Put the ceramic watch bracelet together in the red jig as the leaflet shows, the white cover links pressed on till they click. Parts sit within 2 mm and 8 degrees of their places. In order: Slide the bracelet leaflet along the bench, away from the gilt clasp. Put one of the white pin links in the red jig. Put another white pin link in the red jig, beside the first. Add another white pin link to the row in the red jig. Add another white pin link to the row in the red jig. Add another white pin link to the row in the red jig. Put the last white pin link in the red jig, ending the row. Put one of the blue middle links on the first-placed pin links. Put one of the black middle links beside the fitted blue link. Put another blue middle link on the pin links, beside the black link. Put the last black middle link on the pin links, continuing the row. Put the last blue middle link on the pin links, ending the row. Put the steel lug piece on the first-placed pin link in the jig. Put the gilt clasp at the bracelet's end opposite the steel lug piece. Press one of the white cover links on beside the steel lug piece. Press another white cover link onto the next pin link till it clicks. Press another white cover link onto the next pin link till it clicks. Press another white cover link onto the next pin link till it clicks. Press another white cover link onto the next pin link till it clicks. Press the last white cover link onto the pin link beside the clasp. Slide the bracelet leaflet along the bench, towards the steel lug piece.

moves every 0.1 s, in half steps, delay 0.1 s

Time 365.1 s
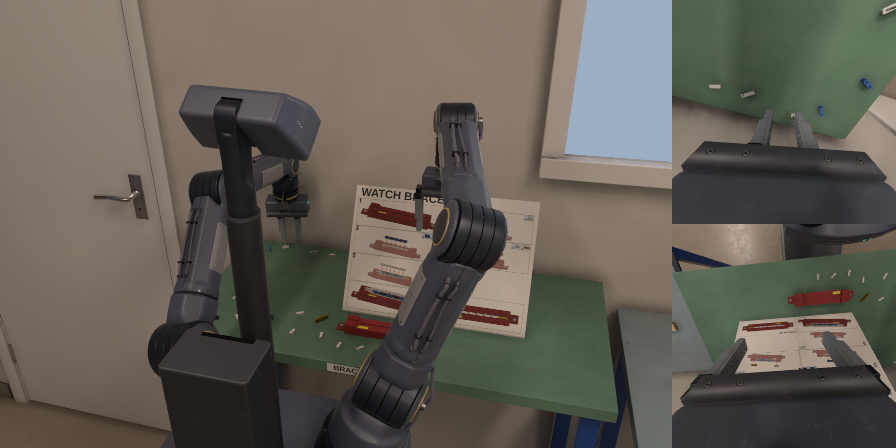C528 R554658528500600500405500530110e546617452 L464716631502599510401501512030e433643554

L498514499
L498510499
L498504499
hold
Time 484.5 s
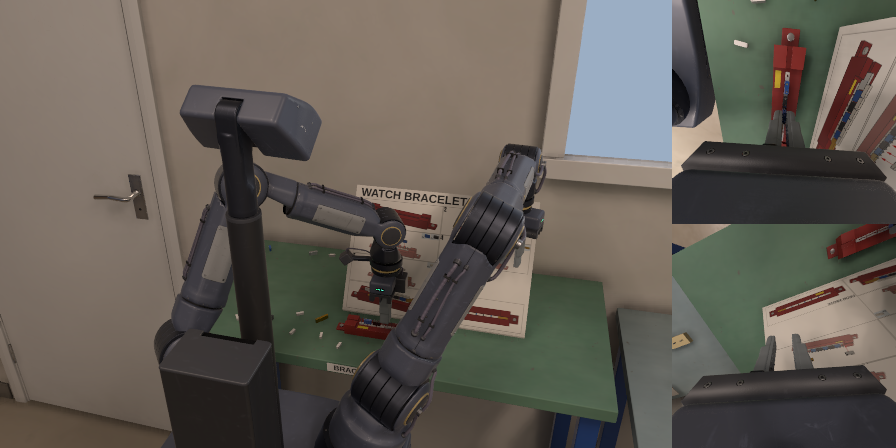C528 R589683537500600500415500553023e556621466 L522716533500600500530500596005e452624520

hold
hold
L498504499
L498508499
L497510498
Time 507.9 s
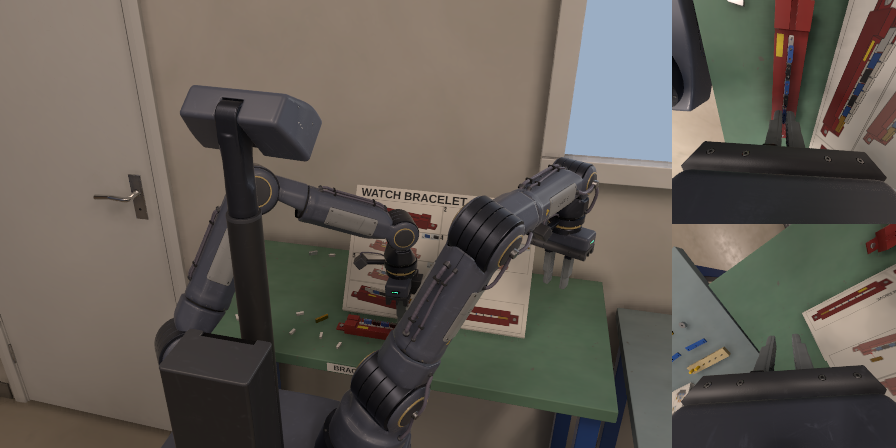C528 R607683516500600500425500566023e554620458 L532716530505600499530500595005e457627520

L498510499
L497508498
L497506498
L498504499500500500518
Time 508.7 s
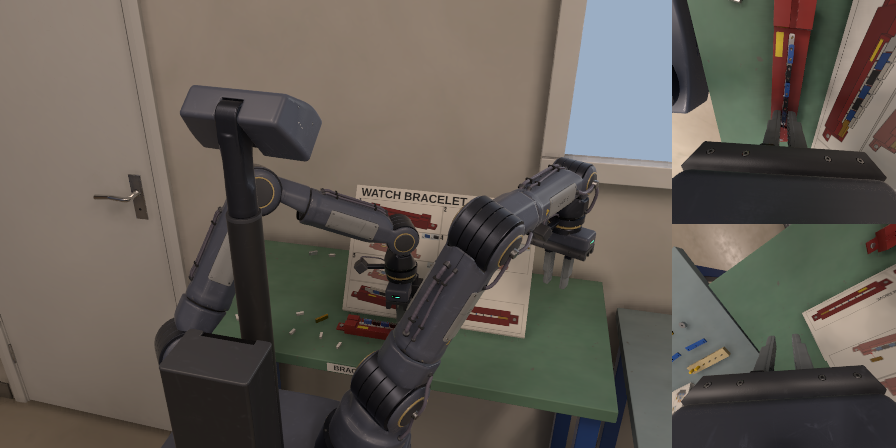C528 R607683516500600500425500566023e554620458 L532718530505600499530500595023e458627521

hold
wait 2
L497482498
L492468502500498500500
L475464516500492500500
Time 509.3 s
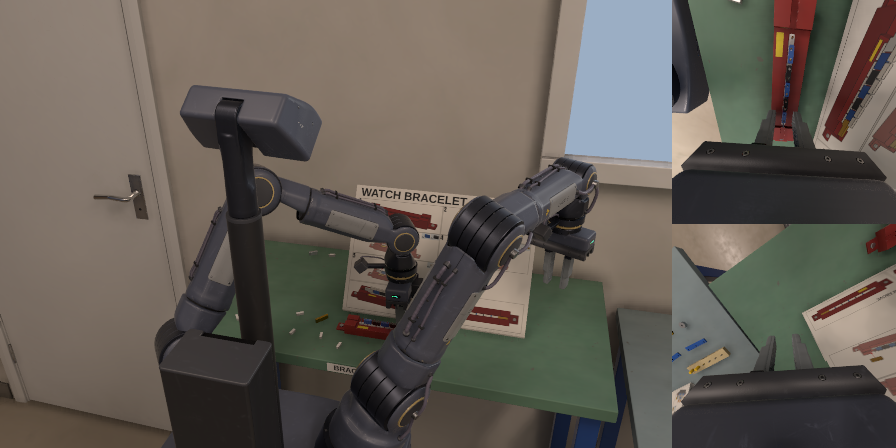C528 R607683516500600500425500566023e554620458 L532716530505600499530500595023e457626520

L453470533500484500500
L431480548500476500500
L418488555500474500500
L412494562500472500500
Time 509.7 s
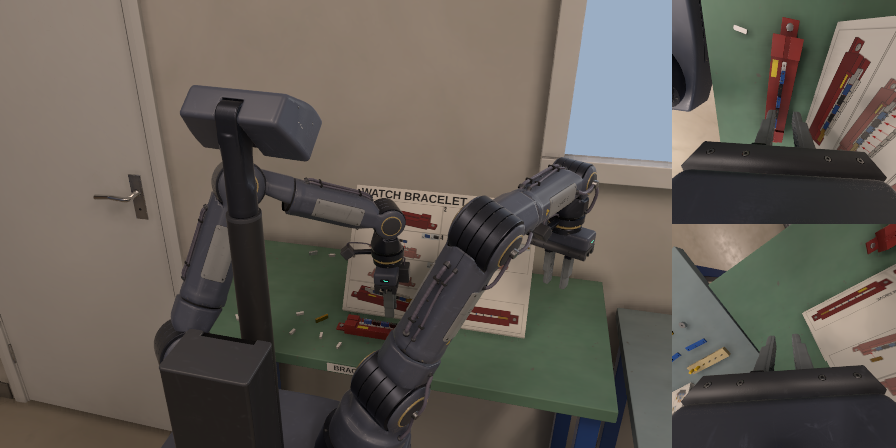C528 R607683516500600500425500566023e554620458 L521711539505600499517500599023e445622521

L412498562500472500500
L413500563500472500500
L415498564500472500500
L420498567500474500500
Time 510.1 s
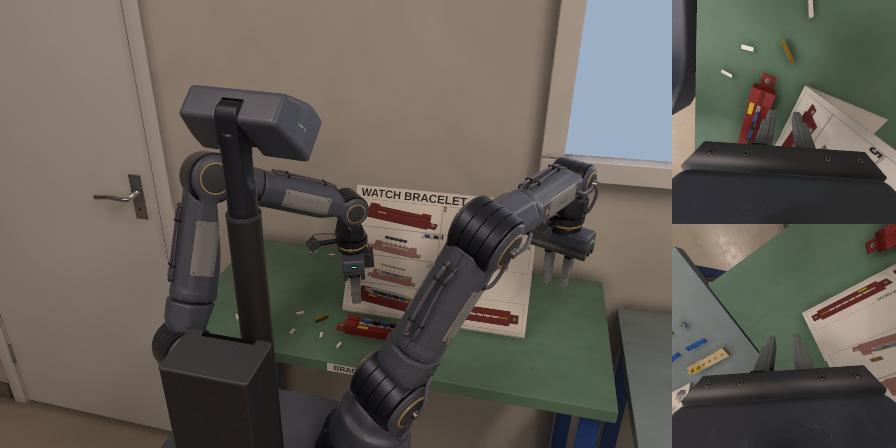C528 R607683516500600500425500566023e554620458 L502710553506600500496500600023e432619522

L426500573500474500500
L436500583500472500500
L446498591500474500500
L458498598501484503500
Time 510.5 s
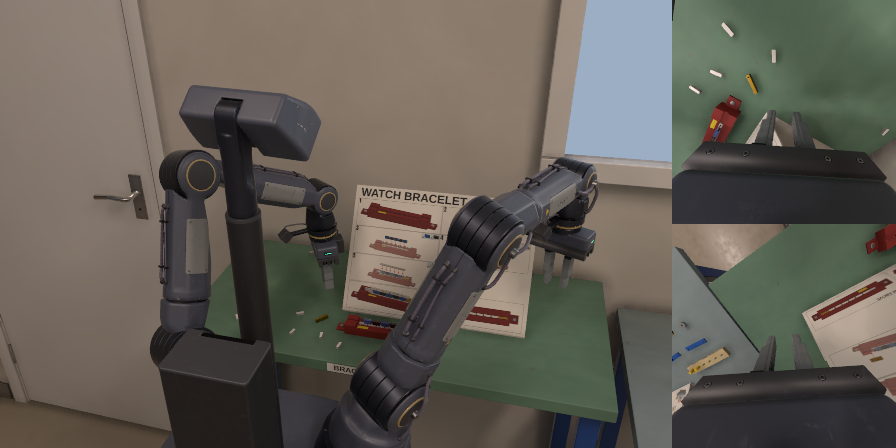C528 R607683516500600500425500566023e554620458 L487710569506600501476500597023e427621526

L470500601
L478500603e524528546
L486498602501500498500
L492498603
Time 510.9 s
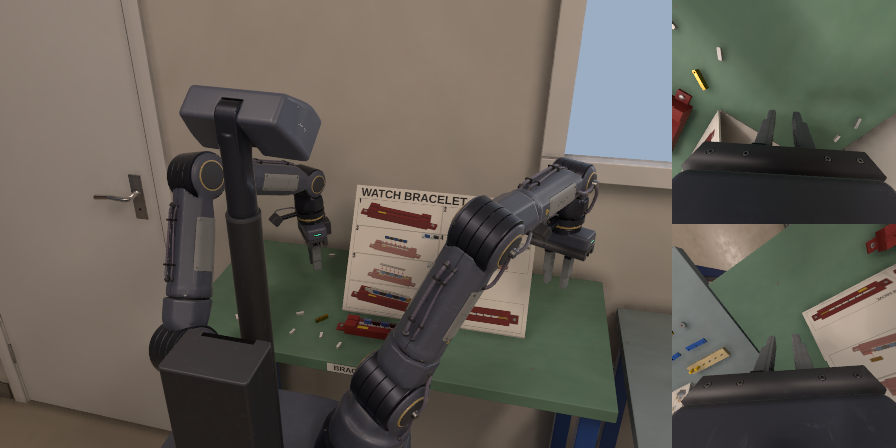C528 R607683517500600500425500566023e554620458 L482710591505600501471500596023e431627536

L491502605
L492506599
L492512590
L493520577
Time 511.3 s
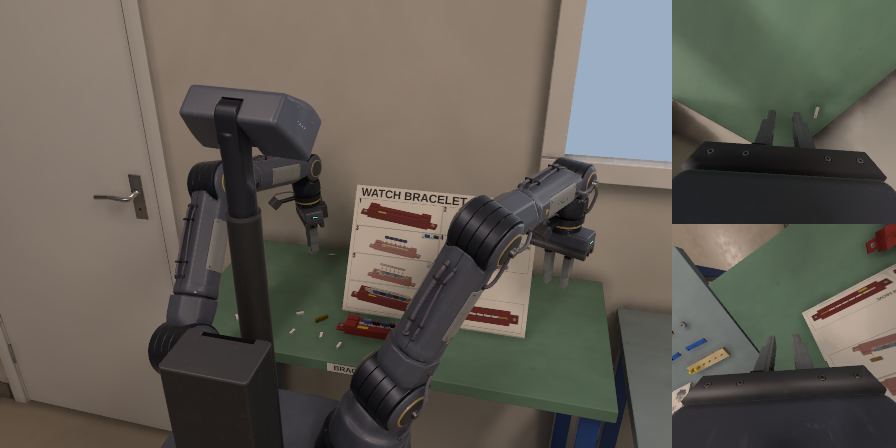C528 R607683516500600500425500566023e553620458 L480711614505600501472501596023e437639549

L495526557
L496530535
L497528514
L498518503
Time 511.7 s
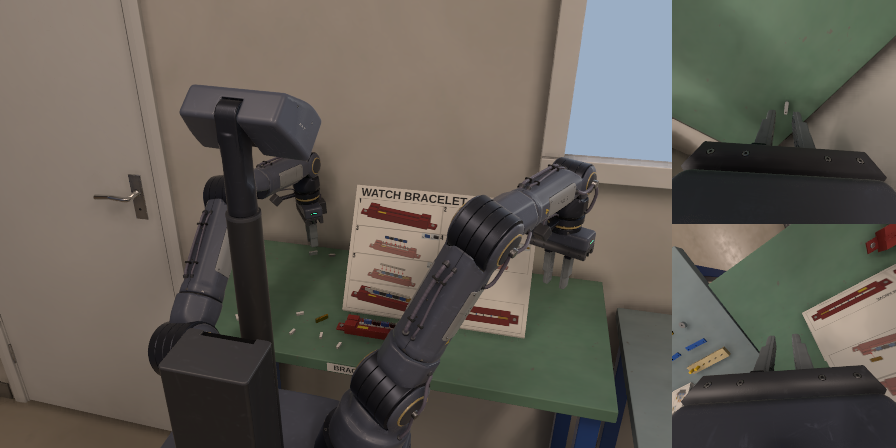C528 R607683517500600500425500566023e553620458 L479717625505600501471501596023e440647555

L498508499
L498504499
hold
hold
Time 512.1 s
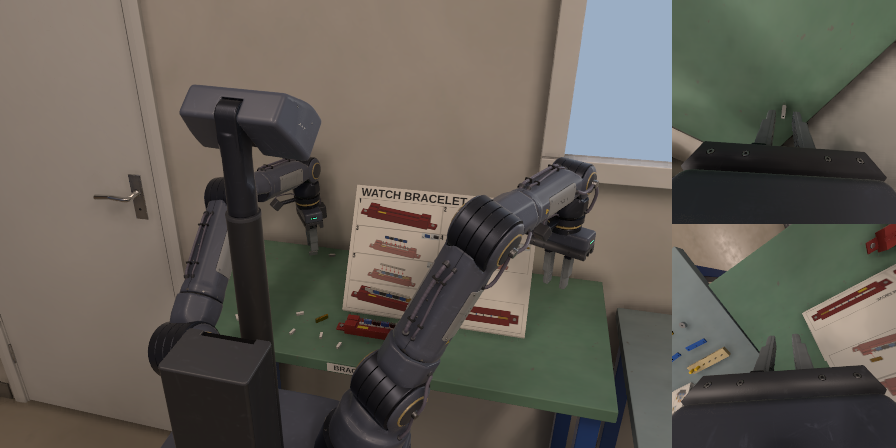C528 R607683516500600500425500566023e553620458 L479720625505600501471500596023e440648556

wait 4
L499506497500502500500
L498512496
L498516496500502500500
L497514498500502500500
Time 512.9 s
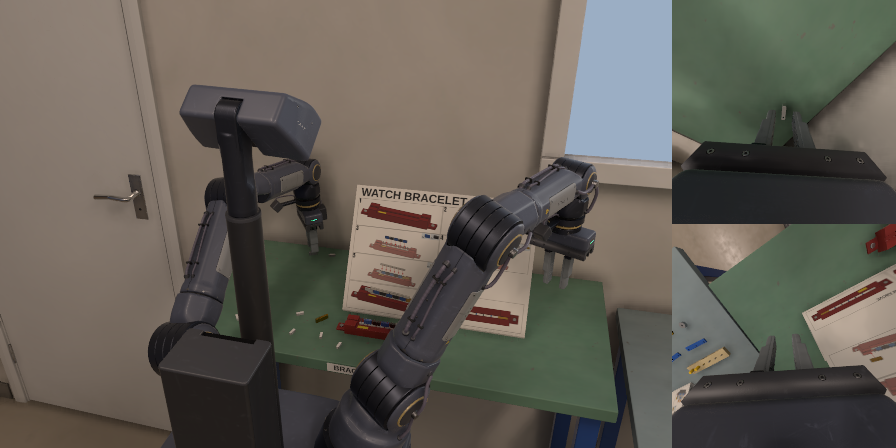C528 R607683516500600500425500566023e553620458 L479721625505600501472500596023e440648556

L498510499
L498506499
hold
hold
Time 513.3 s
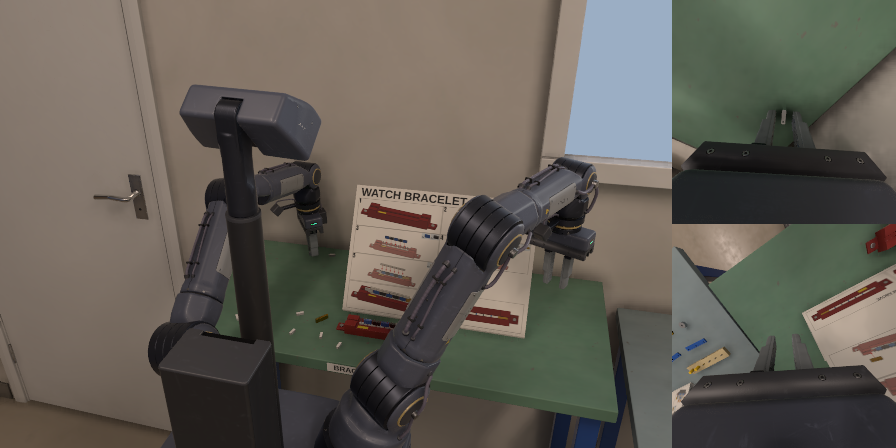C528 R607683516500600500425500566023e553620458 L479724625505600501473500596023e440648556

L498498496500500500477
hold
L498498499
hold
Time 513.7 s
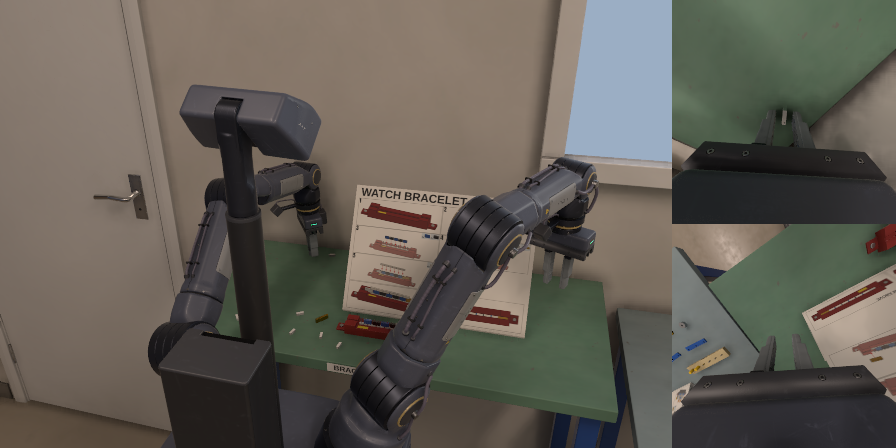C528 R607683516500600500425500566023e553620458 L479724625505600501473500596021e440648556

hold
hold
hold
hold
L498484499
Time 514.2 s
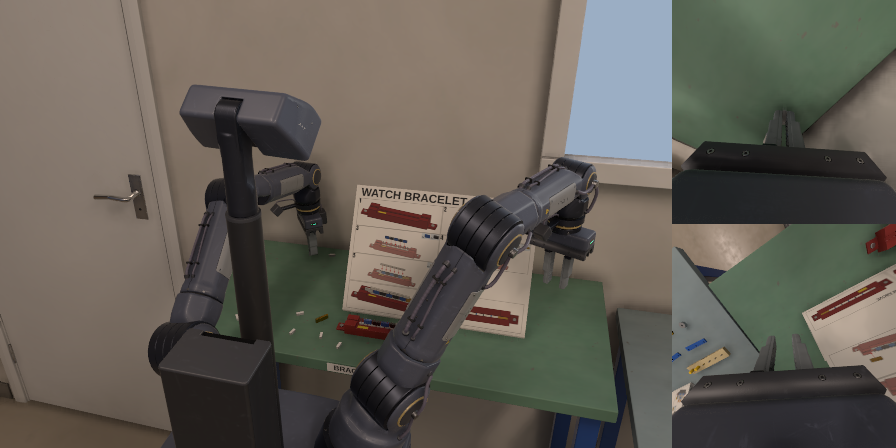C528 R607683516500600500425500566023e553620458 L479724625505600501473500596005e440648556

L499466495500502500500
L498450478500508500500
L500446456500512500500
L501454429500514500500
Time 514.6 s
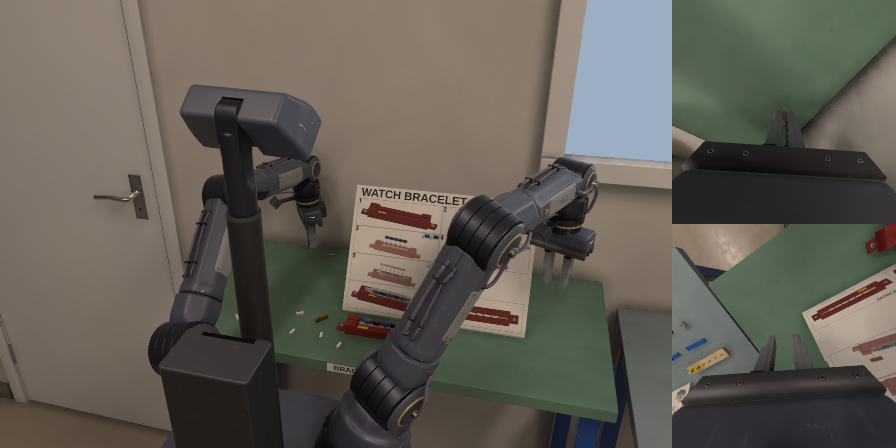C528 R607683516500600500425500566023e553620458 L479715620505600501478500598005e438643552

L501468409500516500500
L502482395500518500500
L503492394499518502500
L507498396497518501500
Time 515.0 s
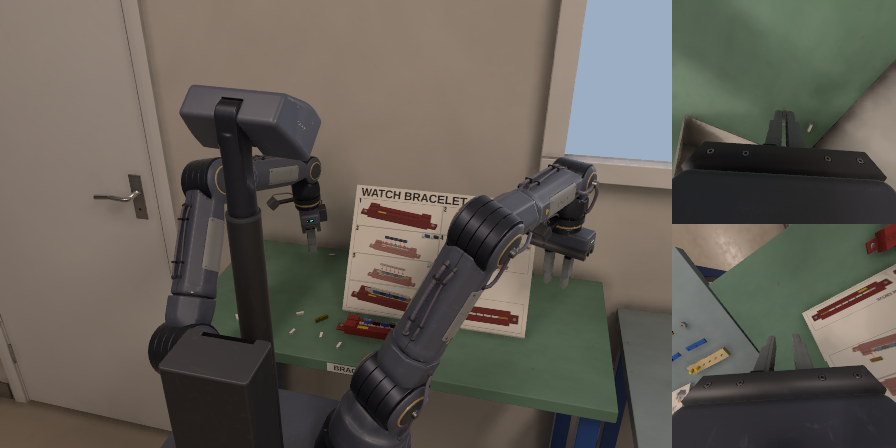C528 R607683516500600500425500566023e553620458 L480710599505600501491499600005e431629539

L512500394498518499500
L518498395500518500500
L523498398500518500500
L531498400498518499500
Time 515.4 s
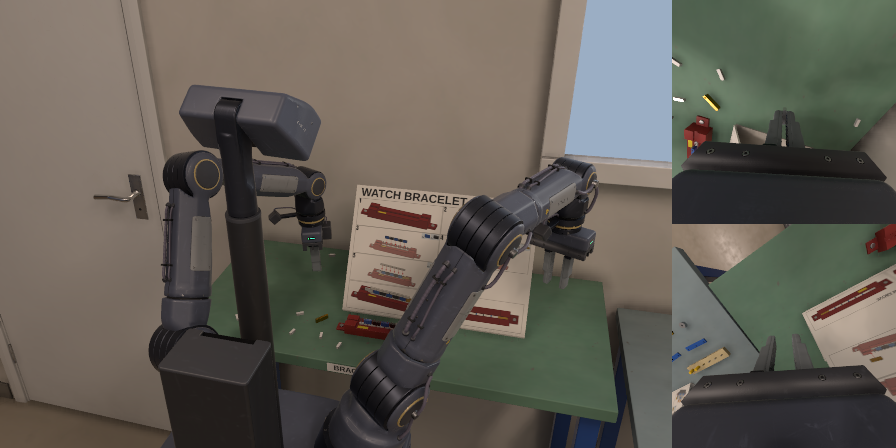C528 R607683516500600500425500566023e554620458 L485710577505600500504499600005e427622529

L539498403497518501500
L546498407499518502500
L551500407500518500500
L550500411498516499500
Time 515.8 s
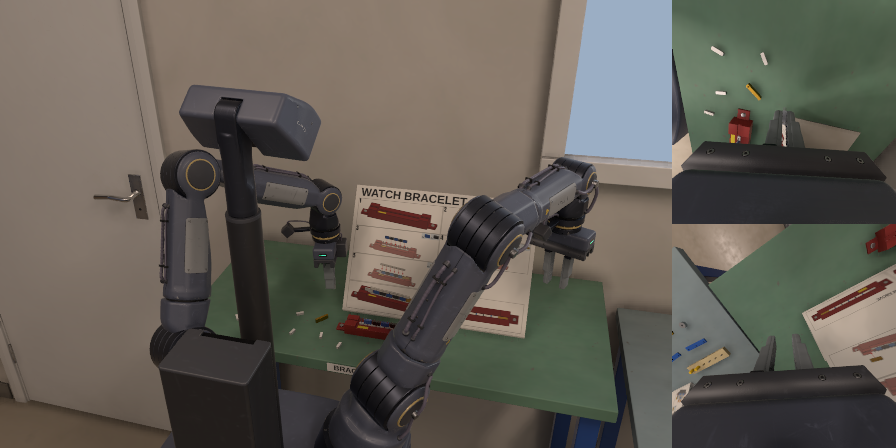C528 R607683516500600500425500566023e554620458 L495710557504600499518500598005e429620524

L549500418498516499500
L542500430500514500500
L534500444501512498500
L524504458
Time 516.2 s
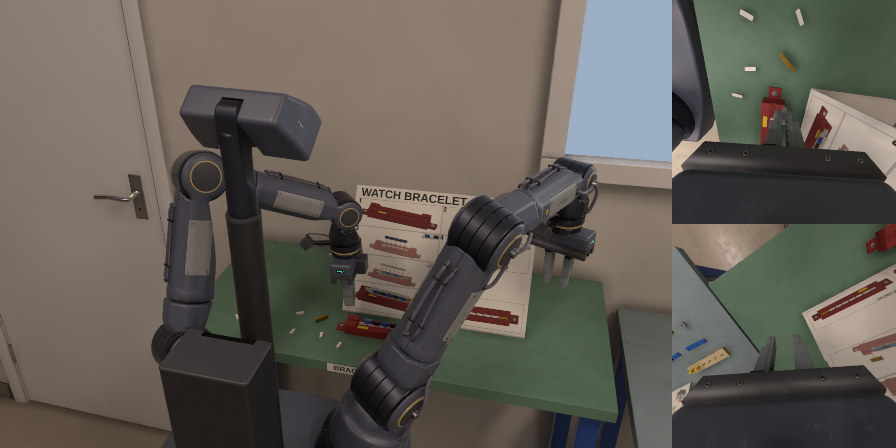C528 R607683516500600500425500566023e554620458 L505711542505600499528500596005e434619521

L513506473498504499500
L506508485
L503506495
L498502499
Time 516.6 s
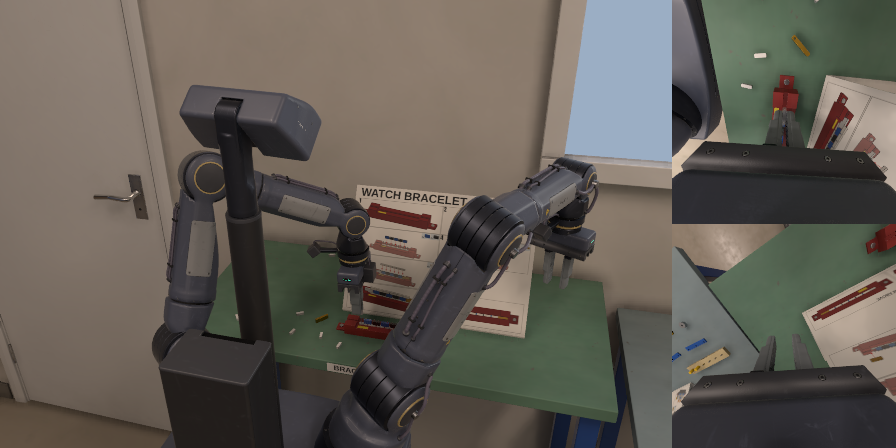C528 R607683516500600500425500566023e554620458 L507712538505600498530501596005e436619521

hold
hold
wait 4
L498502499
L498506499
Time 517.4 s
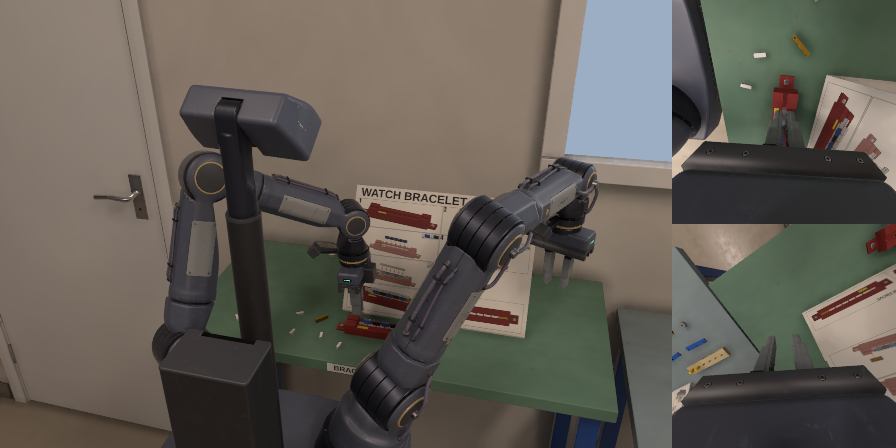C528 R607683516500600500425500566023e554620458 L507712538505600498530500596005e436620521

L497508498
L497506498
L498506499
L498506499e507500495
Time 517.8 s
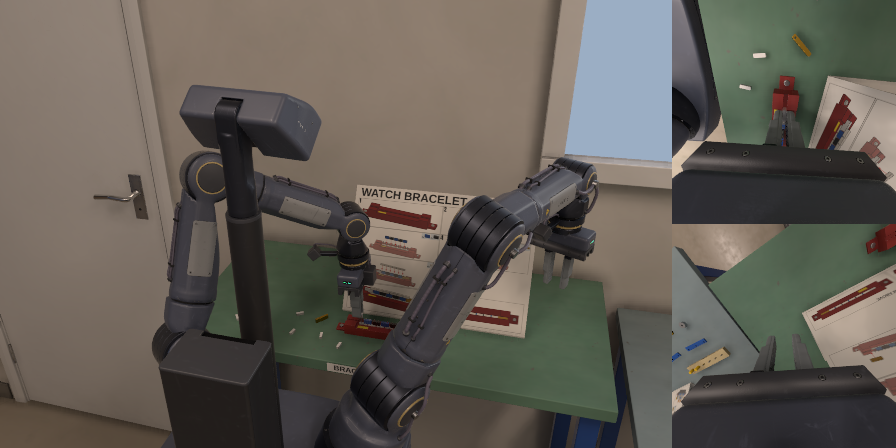C528 R607683516500600500425500566023e554620458 L507714538505600498530501596005e437620521

L498504499
hold
hold
L498504499
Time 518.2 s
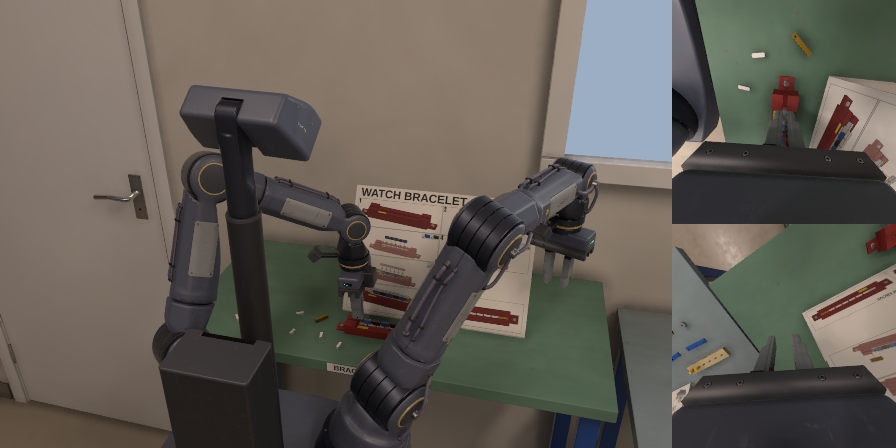C528 R607683516500600500425500566023e554620458 L507715538505600498530500596005e437620521

L498510499
L498510499
L497506498
L497504498
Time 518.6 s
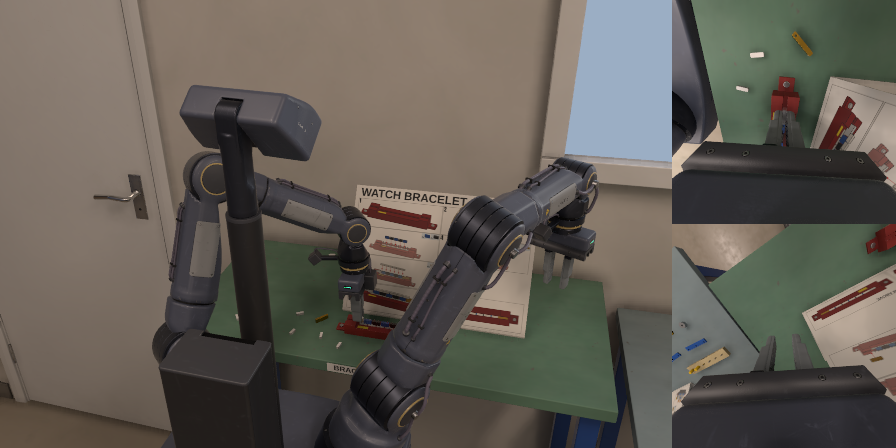C528 R607683516500600500425500566023e554620458 L507717538505600498530501596005e438620521

hold
L498500499
hold
hold
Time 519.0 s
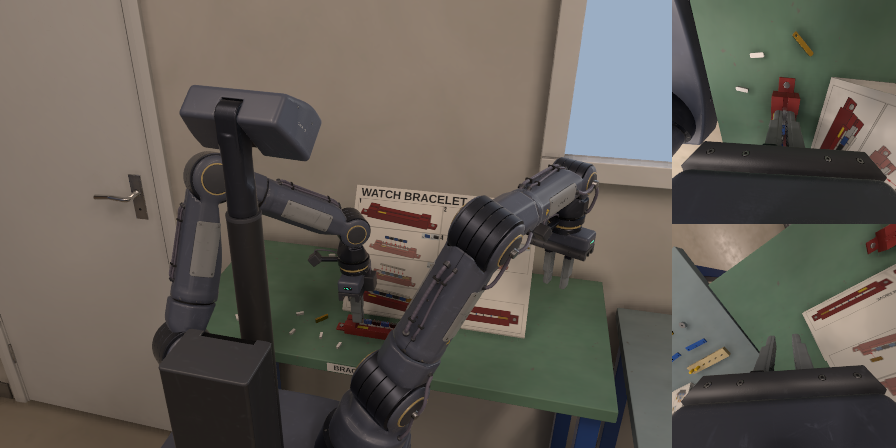C528 R607683516500600500425500566023e554620458 L507718538505600498530501596005e438620521

L498500499
L498502499500500500518
hold
hold
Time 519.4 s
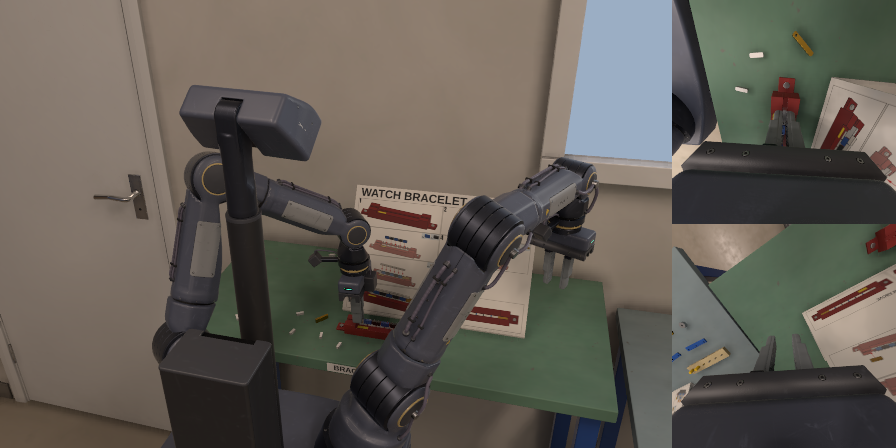C528 R607683516500600500425500566023e554620458 L507718538505600498530501596005e439620521

hold
hold
hold
hold
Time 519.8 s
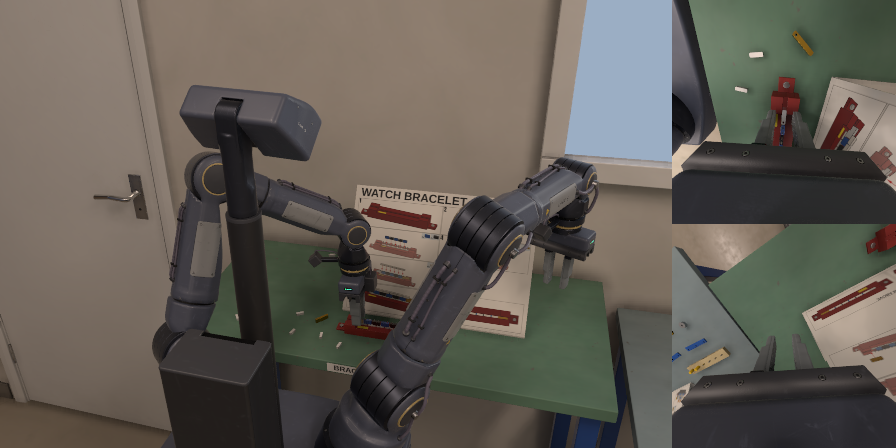C528 R607683516500600500425500566023e554620458 L507718538505600498530501596023e439620521

hold
L497482498
L496466500
L489466503500490500500
L481476505500478500500
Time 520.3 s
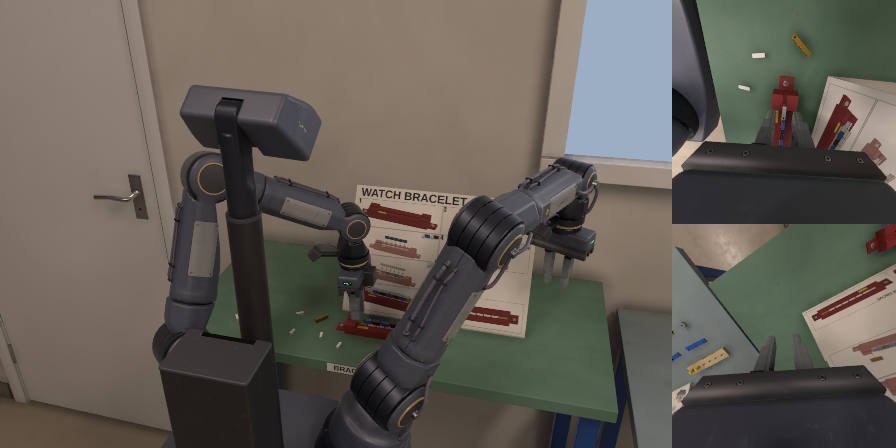C528 R607683516500600500425500566023e554620458 L506713539505600498527501596023e436619520

L472484509501468503500
L464490514501464503500
L463494516499464502500
L461496517499464502500
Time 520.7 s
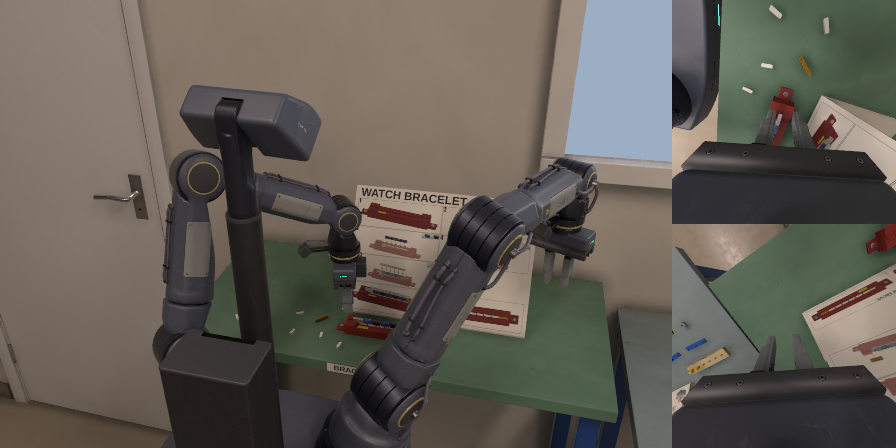C528 R607683516500600500425500566023e554620458 L500711541504600499502501600023e431618517

L461498517499462502500
L461500517501462503500
L462504515501464503500
L463508513501464503500
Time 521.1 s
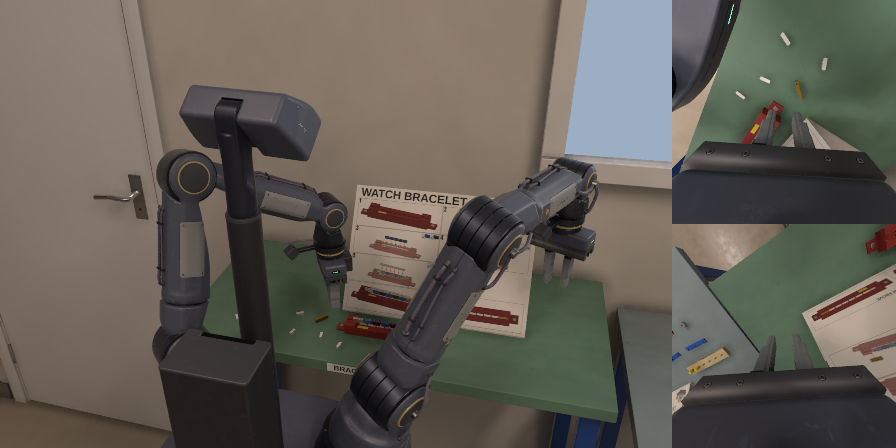C528 R607683516500600500425500566023e554620458 L492711545502600500474501597023e427617516

L464514514499464502500
L471516511499468502500
L477520508501472503500
L486522504501476503500
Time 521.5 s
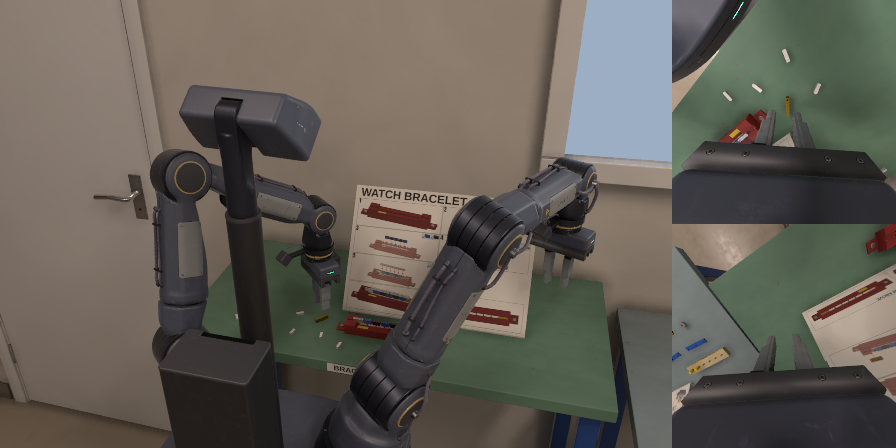C528 R607683516500600500425500566023e554620458 L486715548501600500451500587023e426616515

L490522501502484501500
L496518500500492500500
L496514500500496500500
L498510499
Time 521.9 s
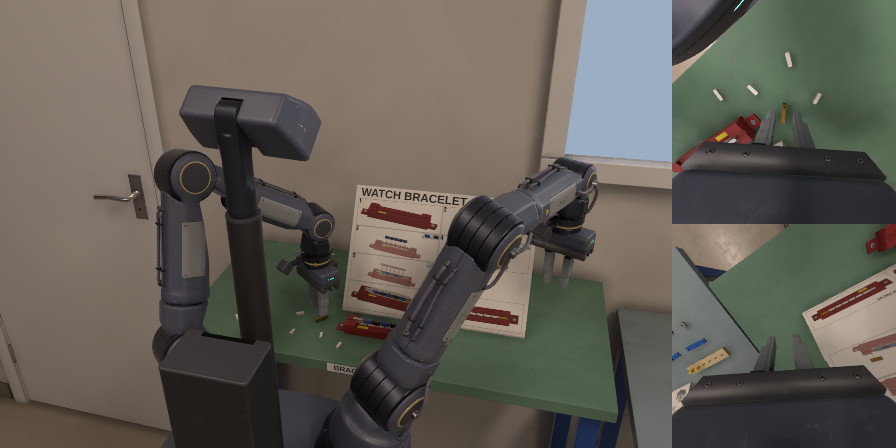C528 R607683516500600500425500566023e554620458 L485719548500600500444500583023e428617516

L498504499
hold
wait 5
L497508498
L498514496
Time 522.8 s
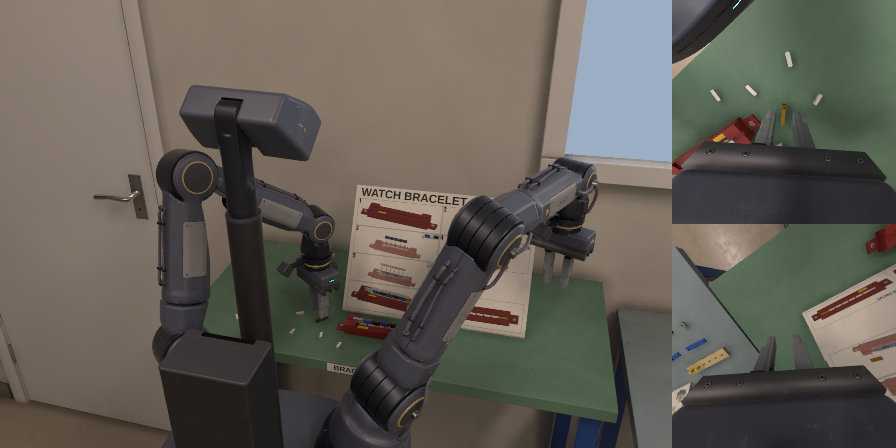C528 R607683516500600500425500566023e554620458 L485720548500600500444500583023e429617517

L498516499
L498514499
L498510499
L498506499
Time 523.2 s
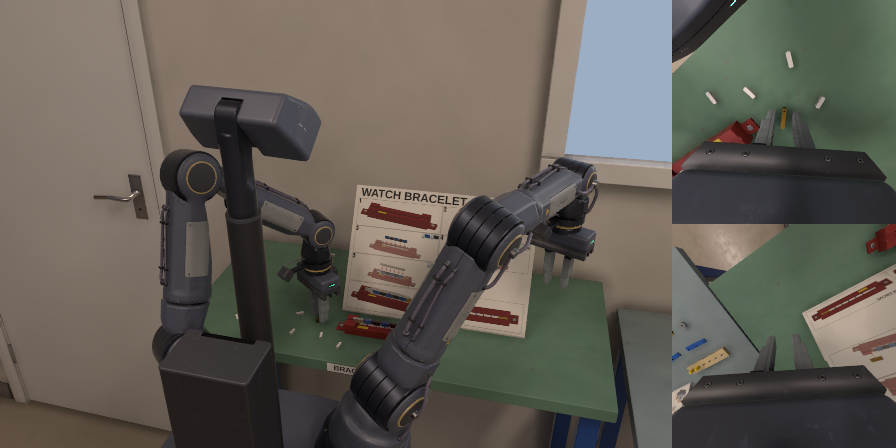C528 R607683516500600500425500566023e554620458 L485723548500600500444500583023e430617518

hold
hold
L498500499500500500477
hold
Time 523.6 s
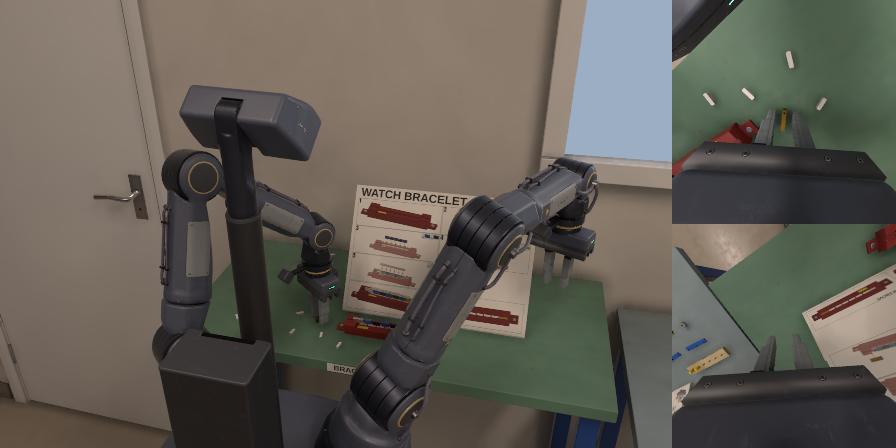C528 R607683516500600500425500566023e554620458 L485724548500600500444500583023e431618518

hold
L497498498
hold
hold
hold
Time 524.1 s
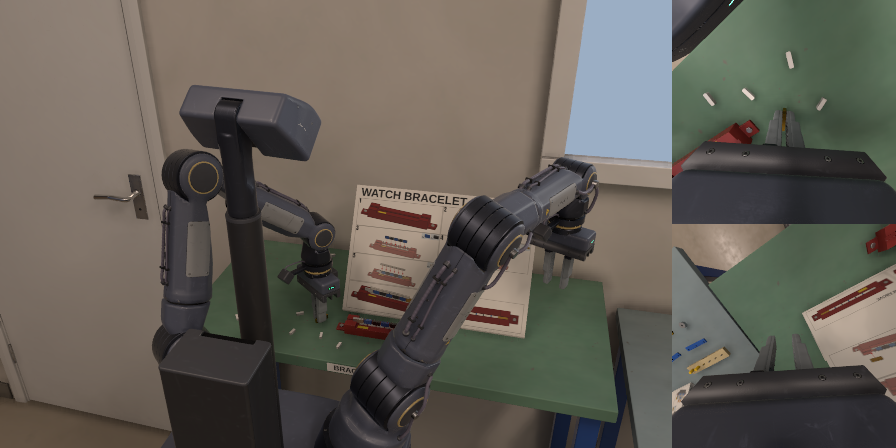C528 R607683516500600500425500566023e554620458 L485724548500600500444500583005e430618518

hold
L498484499500502500500
L501468498500506500500
L510456494501514498500
L525450489501522498500
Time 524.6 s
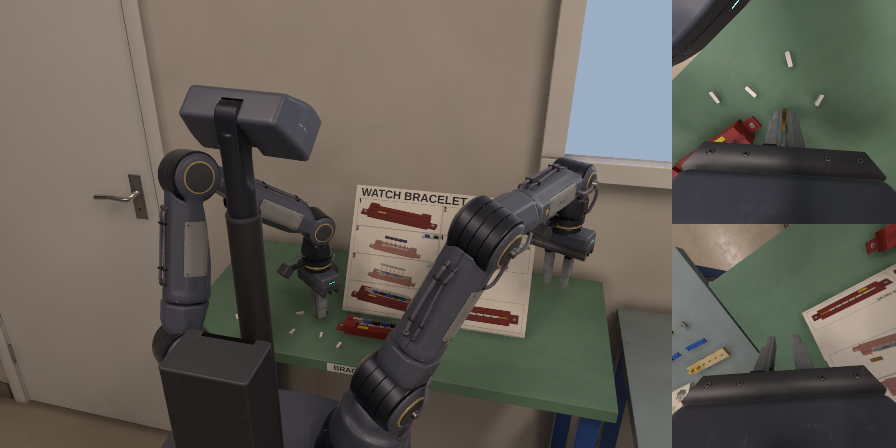C528 R607683516500600500425500566023e554620458 L486718548500600500448500586005e428617516

L546456480500530500500
L563468474499534502500
L571480472500536500500
L577488470501538498500
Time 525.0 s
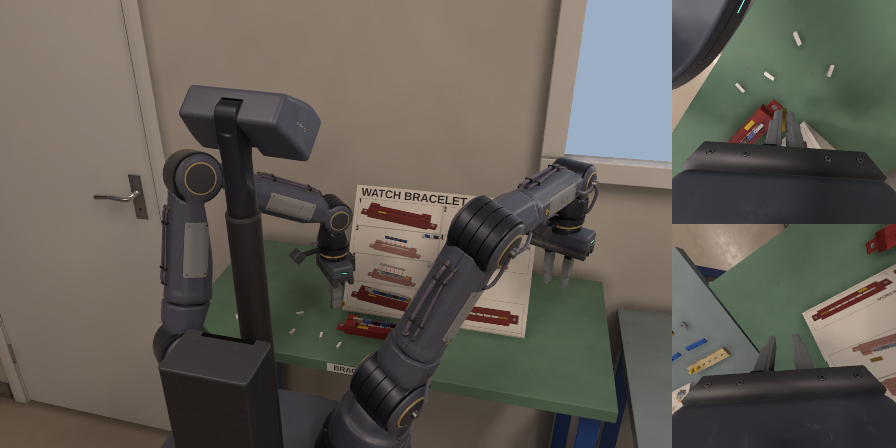C528 R607683516500600500425500566023e554620458 L499711543500600500470500596005e433618517

L578494468500536500500
L575498469500536500500
L575500469501536498500
L575500469501536498500
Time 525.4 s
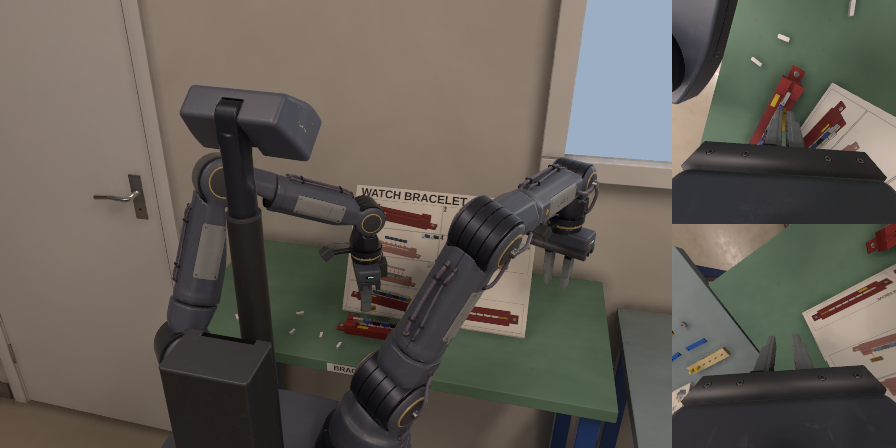C528 R607683516500600500425500566023e554620458 L516710537499600500498500600005e446621519

L572498470498534499500
L569500472500532500500
L559502476501530498500
L549502479501524498500
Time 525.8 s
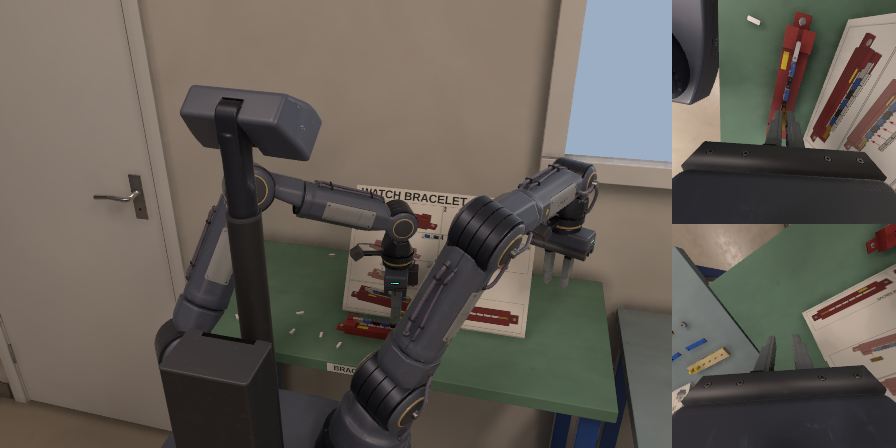C528 R607683516500600500425500566023e554620458 L531711531499600500522500598005e458626519

L536504486499516497500e533516494
L522508490500508500500e525510493
L510508494
L501506498
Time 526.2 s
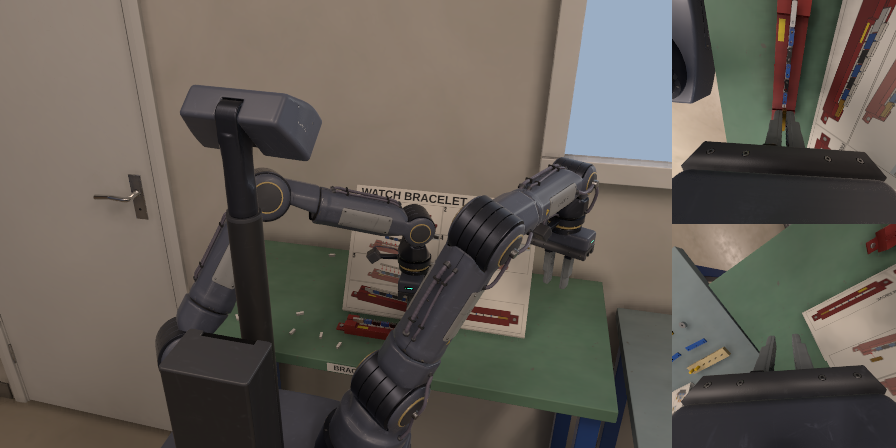C528 R607683516500600500425500566023e553620458 L537712529499600500530500596005e463629519

hold
hold
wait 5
L497502498
L498504496
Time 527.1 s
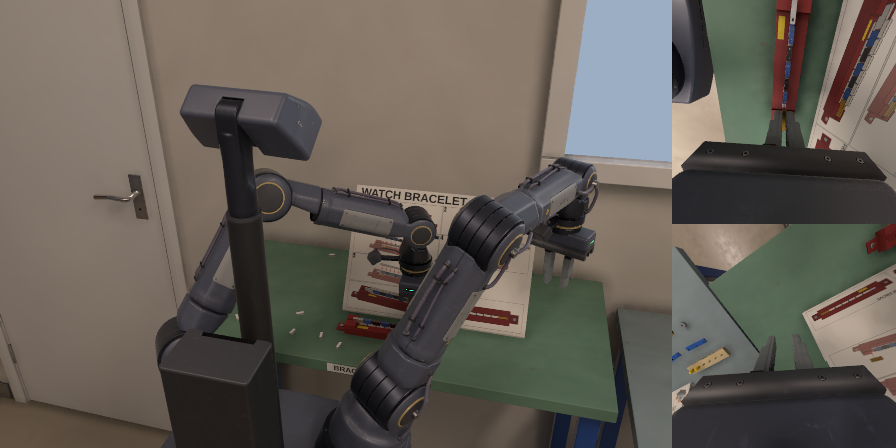C528 R607683516500600500425500566023e554620458 L537713529500600500529500596005e463629519

L497506498
L498506499
L498508499
L498506499
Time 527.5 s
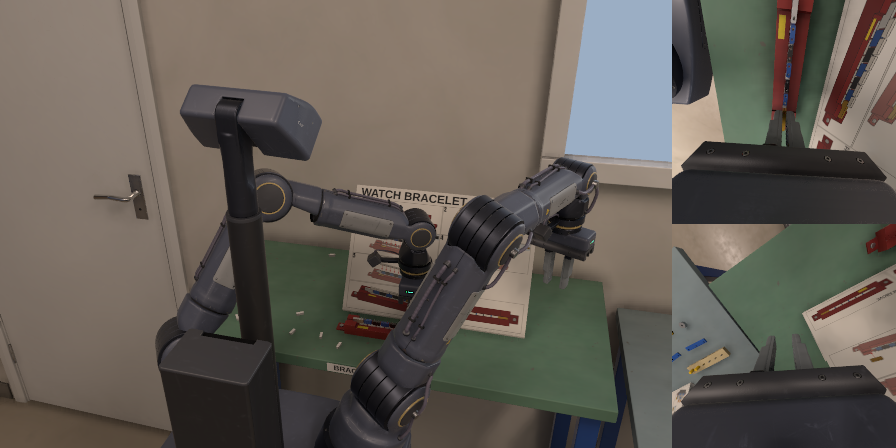C528 R607683516500600500425500566023e554620458 L537714529500600500529500596005e464629519

L497504498
hold
hold
hold
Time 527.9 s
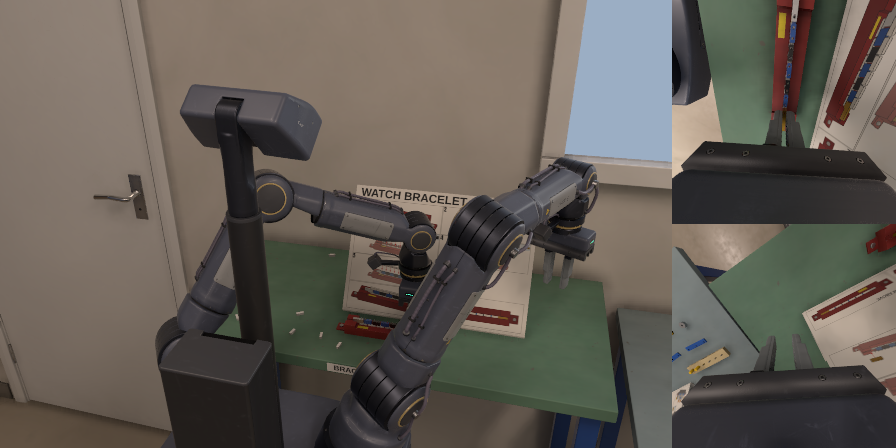C528 R607683516500600500425500566023e554620458 L537716529500600500529500596005e464629519

L498502499
L498508499
L498510499
L498506499
L497504498
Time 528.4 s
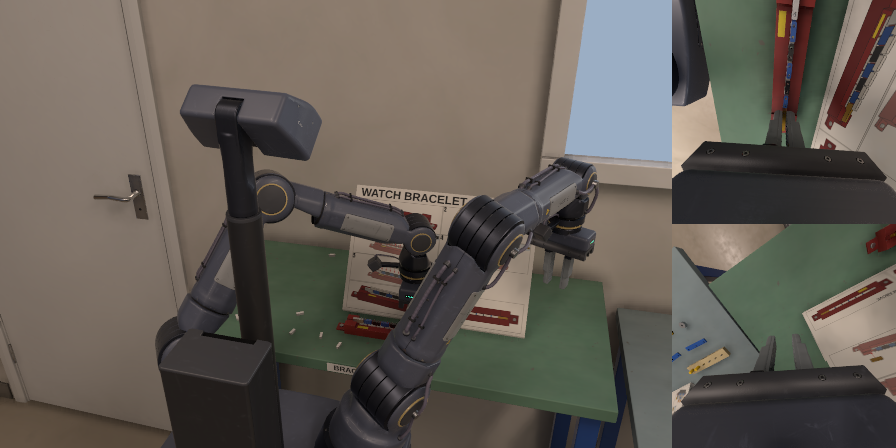C528 R607683516500600500425500566023e554620458 L537717529500600500529500596005e465630519

L497502498
hold
hold
L498500499
L498502499500502500518
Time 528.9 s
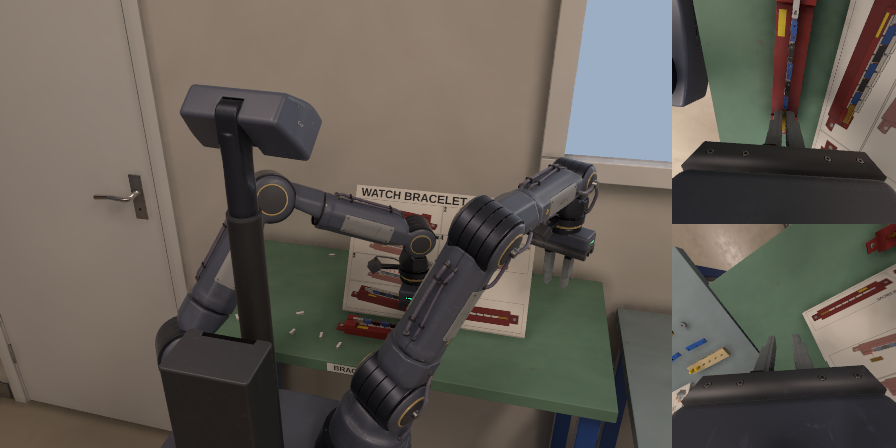C528 R607683516500600500425500566023e554620458 L537718529500600500529500596005e465630519

hold
hold
hold
hold
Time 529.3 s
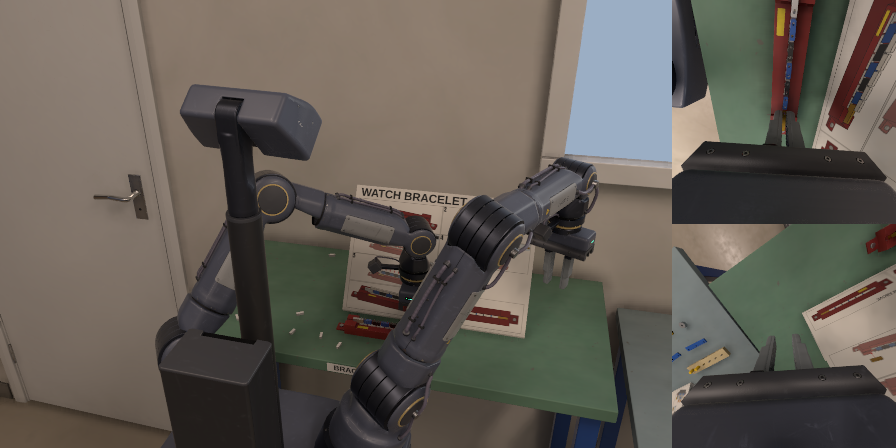C528 R607683516500600500425500566023e554620458 L537718529500600500530500595016e465630519

hold
hold
hold
L497482498
L493468501500498500500
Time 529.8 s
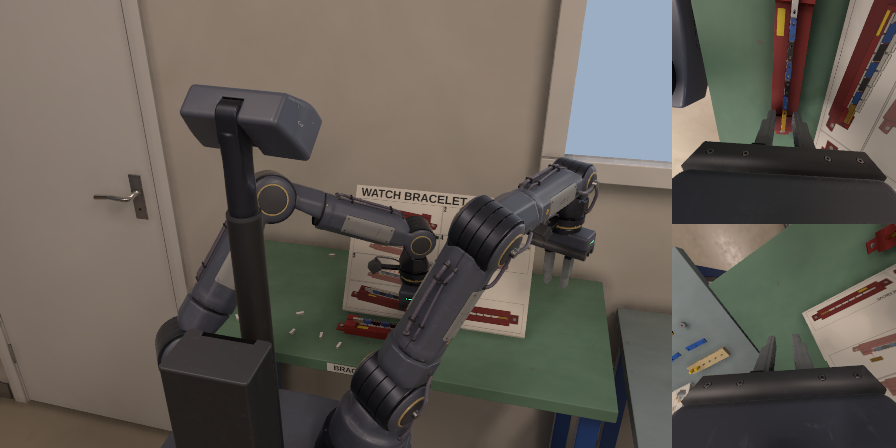C528 R607683516500600500425500566023e554620458 L537717529499600500530500595023e464630519

L472464509499492497500
L447470520500486500500
L422478532500482500500
L408488537500478500500
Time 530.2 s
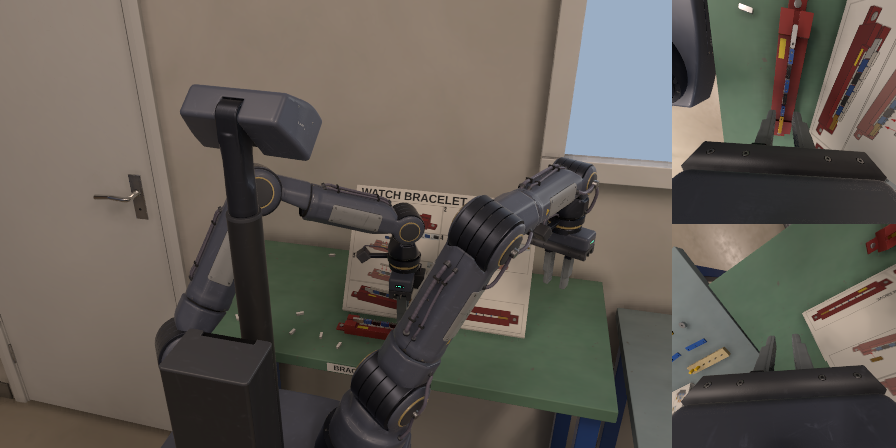C528 R607683516500600500425500566023e554620458 L527711533500600500521500598023e455625519

L402494539500476500500
L404498540500476500500
L404498540500476500500
L402498539500476500500
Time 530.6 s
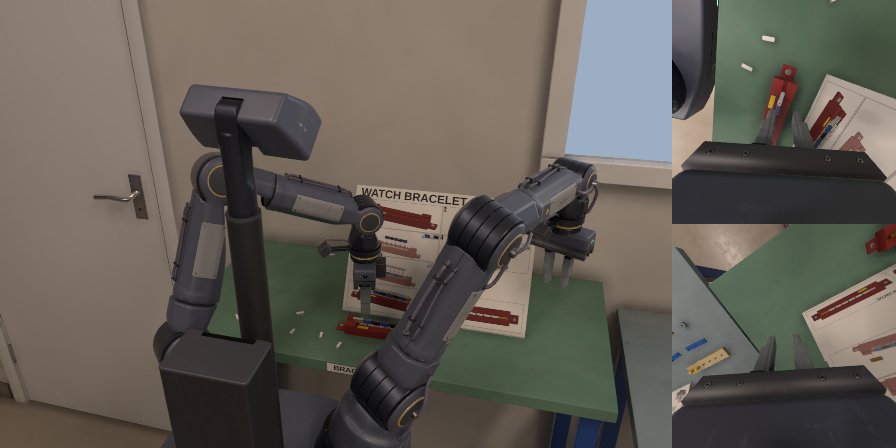C528 R607683516500600500425500566023e554620458 L506710542501600500503500600023e438619519

L400500538500476500500
L402502539499478502500
L407506539499478502500
L413510536500478500500
